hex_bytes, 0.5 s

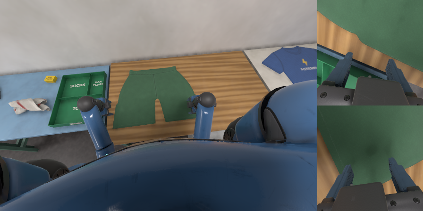R 208 672 315, -6 95 30, -11 -30 95, 74. L -320 671 300, 3 95 32, 22 31 -93, 70. Base. Camera 894, 0 90 43, 100 0 0

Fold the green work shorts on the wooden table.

80080080080080080036AA4D74B8807D486690140883084792A
